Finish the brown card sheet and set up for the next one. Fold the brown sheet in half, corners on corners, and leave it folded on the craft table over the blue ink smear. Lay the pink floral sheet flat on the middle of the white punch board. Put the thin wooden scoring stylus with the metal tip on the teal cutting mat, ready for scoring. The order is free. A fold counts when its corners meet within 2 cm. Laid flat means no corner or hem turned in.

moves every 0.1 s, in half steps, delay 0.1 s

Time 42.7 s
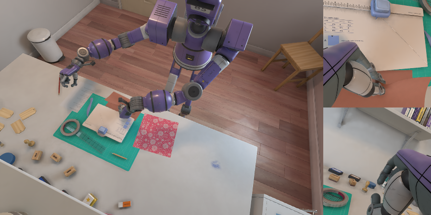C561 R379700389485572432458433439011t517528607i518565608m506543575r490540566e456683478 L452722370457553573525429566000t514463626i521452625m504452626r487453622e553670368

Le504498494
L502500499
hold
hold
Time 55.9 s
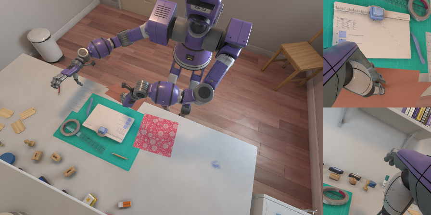C561 R379701389485572432458433439096t515464606i521629607m504630608r488631604e455681479 L458699378454553571522429568000t514463626i522452625m504451626r487453622e562656355

L568476447502474499500e574486459
R500500500 L579494436502470499500e588498462
L585500431501468502500e594500467
L587504431500468500500
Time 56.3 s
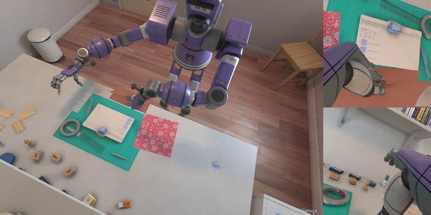C561 R379701389485572432458433439096t515464606i521629607m504630608r488631604e455681479 L470693367442553562510429570000t514463626i521452625m504451626r487453622e576652347

L589504430500468500500
L590502432502468499500
L590504434502468499500e592498493
L590504434500468500500e591494498
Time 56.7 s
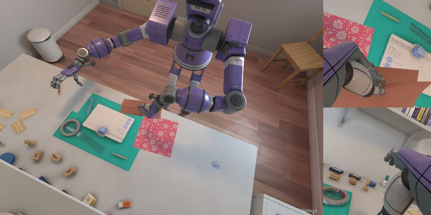C561 R379701389485572432458433439096t515464606i521629607m504630608r488631604e455681479 L488694352429553547494429570000t514463626i521452625m504451626r487453622e596653343

L592504433500468500500e589494503
L593504435499470498500e586496508
L592502438499470498500e584494513
L593502439500470500500e582494518
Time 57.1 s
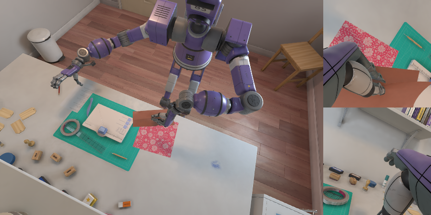C561 R379701389485572432458433439096t515464606i521629607m504630608r488631604e455681479 L507694338421553530478429567000t514463626i521452625m504451626r487453622e614652343

L594502439502470499500e579494522
L595504441502472499500e576492525
L595502441500472500500e574488527
L598502442500472500500
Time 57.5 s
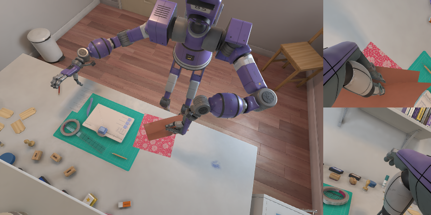C561 R379701389485572432458433439096t515464606i521629607m504630608r488631604e455681479 L526695325416553513464429561000t514463626i521452625m504451626r487453622e631651347

L597502444500472500500
L597504446500472500500
L597504446499470498500
L600502447499470498500e551482534
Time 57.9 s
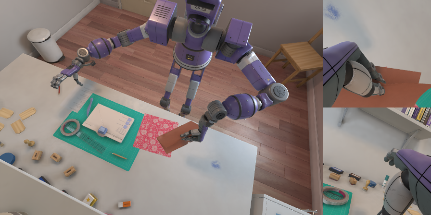C561 R379701389485572432458433439096t515464606i521629607m504630608r488631604e455681479 L546695313415553496453429553000t513463626i521453625m504451626r487453622e644649354

L601502449500472500500
L601502451500472500500
L599504452500472500500
L602502453500472500500
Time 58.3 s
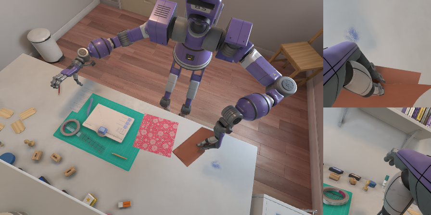C561 R379701389485572432458433439096t515464606i521629607m504630608r488631604e455681479 L566696302418553479444429542000t513463626i521453625m504451626r487453622e654646361

L603502455500472500500
L602502457499472498500
L598504459499474498500
L588510462500476500500
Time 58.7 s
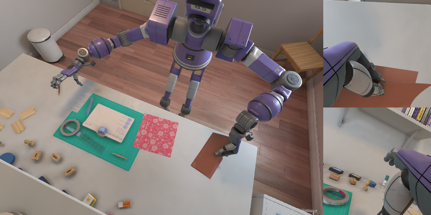C561 R379701389485572432458433439096t515464606i521629607m504630608r488631604e455681479 L587696292424553463436429530000t513463626i521453625m504451626r487453622e661644368

L572518471500480500500
L548528480500486500500e503496503
L529538487
L512544493
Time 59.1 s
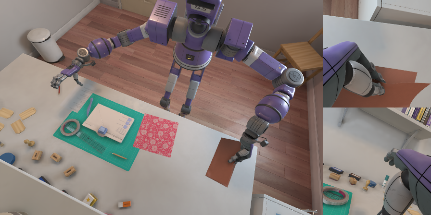C561 R379701389485572432458433439096t515464606i521629607m504630608r488631604e455681479 L603700285429553453433429521000t513463626i521452625m504451626r487453622e664643371

L504550499499498498500
L500554500
L498552501
L501552502
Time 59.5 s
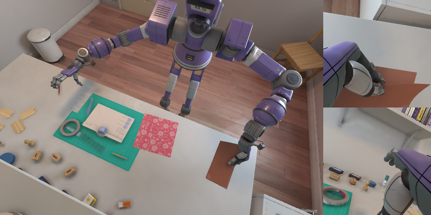C561 R379701389485572432458433439096t515464606i521629607m504630608r488631604e455681479 L605710284431553452432430520000t513463626i521452625m504451626r487453622e663646370

L501552502
L500546500
L500540500
L500528500
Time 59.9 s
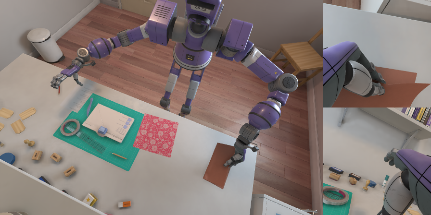C561 R379701389485572432458433439096t515464606i521629607m504630608r488631604e455681479 L605720284431553452432430520000t513463626i521452625m504451626r487453622e661649369

L498516501
L500508500
hold
hold
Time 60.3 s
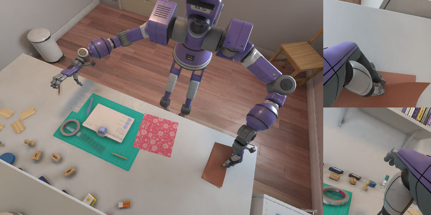C561 R379701389485572432458433439096t515464606i521629607m504630608r488631604e455681479 L604724284431553452432430520000t513463626i521452625m504451626r487453622e660651368

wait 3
Lt502491497i499500500m500499499r500496500
Lt502501498i500490501m500491500r500489501
Lt502507499i500485502m500485501r500485501
Lt502510500i500487500m500487500r500490499
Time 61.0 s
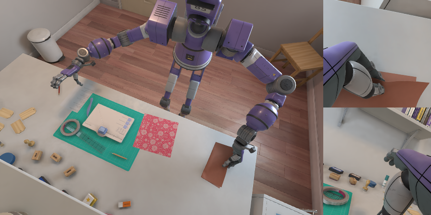C561 R379701389485572432458433439096t515464606i521629607m504630608r488631604e455681479 L604724284431553452432430520000t514462624i521447626m504446625r487446622e660651368

Lt500508500i500491499r500492499
Lt500503500i500496499m500498499
hold
hold
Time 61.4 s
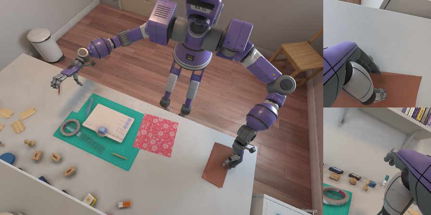C561 R379701389485572432458433439096t515464606i521629607m504630608r488631604e455681479 L604724284431553452432430520020t515471625i521436625m504436625r487436622e660651368

hold
L502500499500502500500
L507500497500504496500
L513498495500506489500
L520496490500510483500
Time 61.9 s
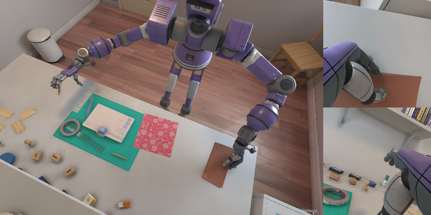C561 R379701389485572432458433439096t515464606i521629607m504630608r488631604e455681479 L605724284431555453431431521020t515471625i521436625m504436625r487435622e660651368

L527494486498514477500
L532492484496516474500
L534490483497516469500
L529482485498518467500
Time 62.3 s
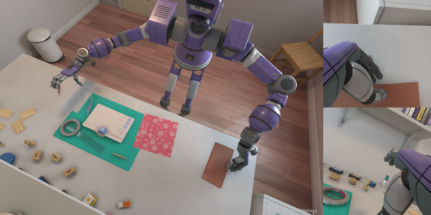C561 R379701389485572432458433439096t515464606i521629607m504630608r488631604e455681479 L611723282436565459423443529020t515471625i521436625m504436625r487435622e660650368

L519470488498520467500e496482491
L512458491498520467500
L504450494499520468500
L501450497499518470500
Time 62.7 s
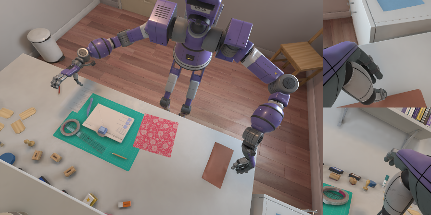C561 R379701389485572432458433439096t515464606i521629607m504630608r488631604e455681479 L616717279448578465417463541020t515471625i521436625m504436625r487435622e659647366

L499454498498516473500
L497468499497512482500
L497480499500508487500
hold
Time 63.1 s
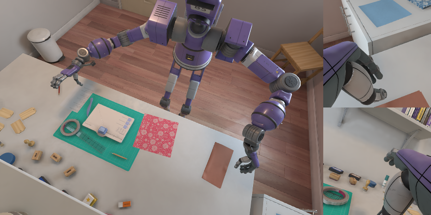C561 R379701389485572432458433439096t515464606i521629607m504630608r488631604e455681479 L616709279458586469416477550020t515471625i521436625m504436625r487435622e659645365

L499496498
L500500500
hold
Lt500502500i500498500m500497500r500497500
L498496501499502498500t500508500i500492500m500492500r500492500
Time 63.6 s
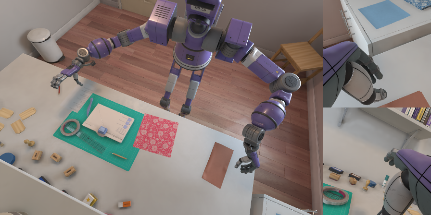C561 R379701389485572432458433439096t515464606i521629607m504630608r488631604e455681479 L616708279460586470416479551020t515471625i521435625m504436625r487435622e659644365

L497490503500506496500t500513500i500487500m500487500r500488500
L494486507500514489500t500516500i500485500m500485500r500487500
L490488512501522480500r500489500
L483496517502530471500
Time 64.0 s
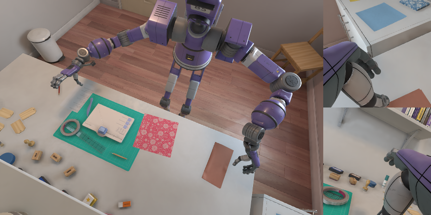C561 R379701389485572432458433439096t515464606i521629607m504630608r488631604e455681479 L615707280463589473419483556049t515485625i521421625m504421625r487422622e659644365

L478502521504538464500
L473506525504544460500
L473508525504544460500
L473510525503544463500e493496492
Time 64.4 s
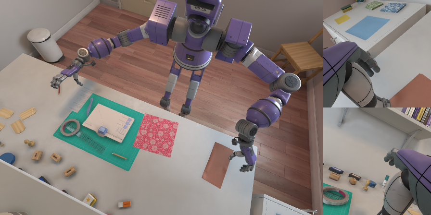C561 R379701389485572432458433439096t515464606i521629607m504630608r488631604e455681479 L611707285480596483435500576056t515489625i521418625m504418625r487417622e658644364

L474512527502544461500e489494489
L476510526502544461500
L474512527504544460500
L474512527505544462500
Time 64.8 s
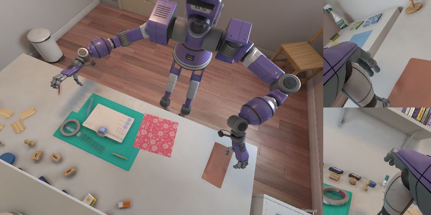C561 R379701389485572432458433439096t515464606i521629607m504630608r488631604e455681479 L607709291504599487464513592056t515489625i521418625m504418625r487417622e656643363

L475512529505542462500
L475512529502544461500
L473512530502544461500
L475514529504544460500
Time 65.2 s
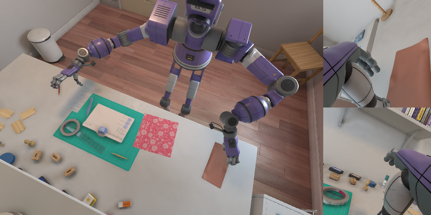C561 R379701389485572432458433439096t515464606i521629607m504630608r488631604e455681479 L602712297527595484499517599056t515489625i521418625m504418625r487417622e654644361

L475514529504544460500
L476516528503542463500e484498487
L478518527504538464500
L481526522504532471500
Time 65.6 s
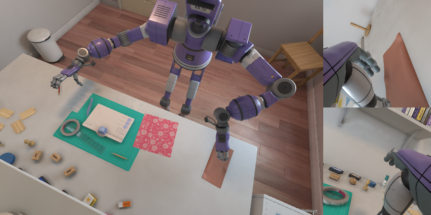C561 R379701389485572432458433439096t515464606i521629607m504630608r488631604e455681479 L598714302546585475532510594056t515489625i521418625m504418625r487417622e651645358

L482536520503524480500
L486544514502514489500
L489548511500506496500
L491544505499502498500
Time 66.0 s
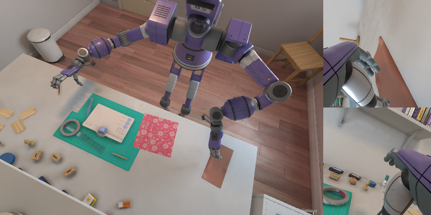C561 R379701389485572432458433439096t515464606i521629607m504630608r488631604e455681479 L595721305553579470546503589056t515489625i521418625m504418625r487417622e647648356

L493538505
L494530502
L496526501
L496522501
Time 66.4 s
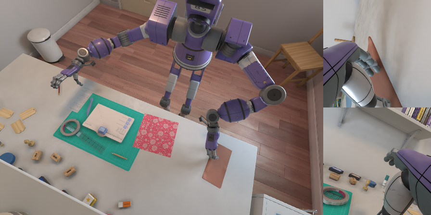C561 R379701389485572432458433439096t515464606i521629607m504630608r488631604e455681479 L594729306553579469547503588056t515489625i521418625m504418625r487417622e644652355

L496520501
L497516503
L499516503e494500496
Li502499501
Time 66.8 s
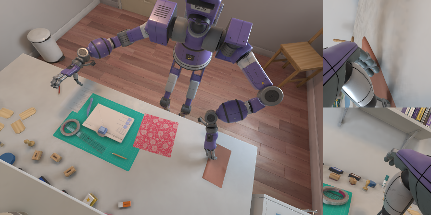C561 R379701389485572432458433439096t515464606i521629607m504630608r488631604e455681479 L593731306553578468547504588056t513489625i519418625m504418625r487417622e643654354

L501514502i502498501
Lt503499500
Lt504499500
hold
Lt505499500i504497500
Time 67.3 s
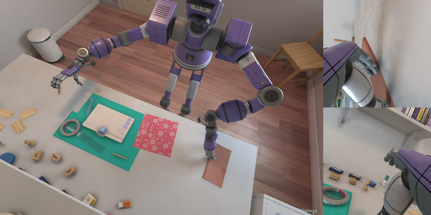C561 R379701389485572432458433439096t515464606i521629607m504630608r488631604e455681479 L593731306553578468547505588056t512489624i518419625m504418625r487417622e642654354

Lt506499500
Li504496500
Lt506499500i505496501
L501510502t507499500
L501506502i505496501
L500498500i506497500
L500486500i506497500
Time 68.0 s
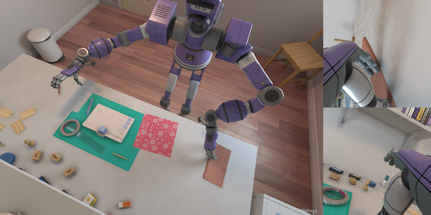C561 R379701389485572432458433439096t515464606i521629607m504630608r488631604e455681479 L593731306553578468547504588056t515488624i520417625m504418625r487417622e642653354

L500468500
L500450500t501500501i501499501
L499436498t497500500i498501500
L501428497t496501500i496502500e518462504
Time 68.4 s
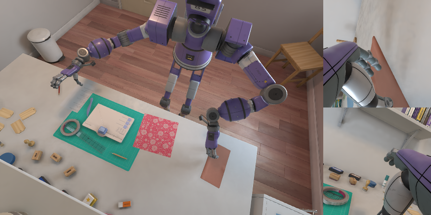C561 R379701389485572432458433439096t515464606i521629607m504630608r488631604e455681479 L593724307553579469547503588057t519488624i525415626m504418625r487417622e645651355

L501432497i496502499
L501442497
L499458498t499500500i499501500
L500474500
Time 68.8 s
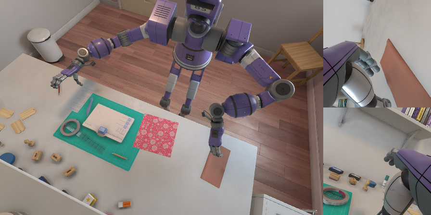C561 R379701389485572432458433439096t515464606i521629607m504630608r488631604e455681479 L593710306553579469547503588056t516489624i521417625m504418625r487417622e648644356

L500488500
hold
hold
hold
L490504502500500504500t500506500i500494500m500494500r500494500
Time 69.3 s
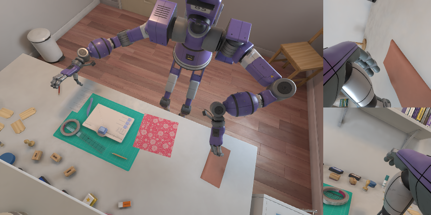C561 R379701389485572432458433439096t515464606i521629607m504630608r488631604e455681479 L593708306553579469547503588056t515489624i521418625m504418625r487417622e649643356

L479508506499502509500t500511500i500489500m500489500r500489500
L459514509500504517500t500516500i500485500m500484500r500486500
L441518514500506523500t500517499i500487500m500483500r500485500
L423522518499506532500t500517496i500484496m500483498r500485498e476518488
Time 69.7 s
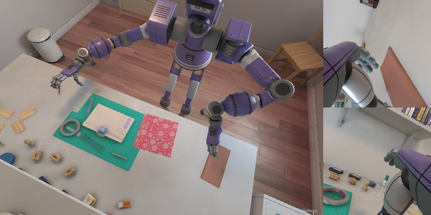C561 R379701389485572432458433439096t515464606i521629607m504630608r488631604e455681479 L587710307546583468548507587084t515503624i521404626m504404625r487404622e647644355

L410526523500506539500t500517493i500483492m500483494r500482494e471522485
L406522523498508541500t500516492i500482490m500486493r500482491e472526487
L404518523498508541500t499517490i500482488m500483488r500483489e470534490
L405508525497508542500t497515489i500485488m500489491r500485488e471534492
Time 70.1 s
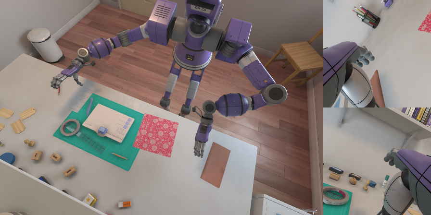C561 R379701389485572432458433439096t515464606i521629607m504630608r488631604e455681479 L568715312521591466549521585096t515524617i521383617m504383619r487382615e642649353

L405504527498508541500t500509492m500489491e469534492
L410500528498508539500i500495496e473534495
L410494528498508539500t502502497e471536496
L416492527498508539500e472536500
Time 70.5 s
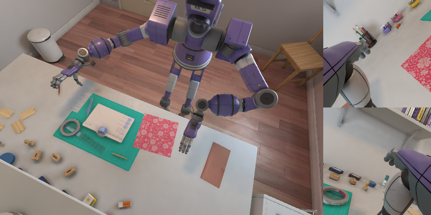C561 R379701389485572432458433439096t515464606i521629607m504630608r488631604e455681479 L548715317493593464545535582096t515535608i521370607m504370609r487370605e636656351

L414490528498508541500e470538501
L419488528498508541500e469538503
L420488532498508541500e468544506
L425488533498508539500e469546509
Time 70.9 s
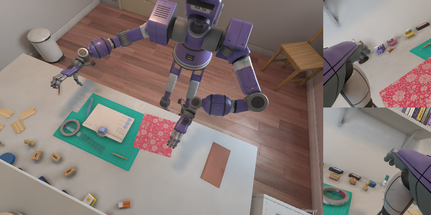C561 R379701389485572432458433439096t515464606i521629607m504630608r488631604e455681479 L530713323466587464537548579096t515537606i521370607m504370608r487370605e629663351

L427490532498508539500e468548512
L434494529498508539500e468546516
L440500529498506535500e470546518
L455512523498506529500e473542519
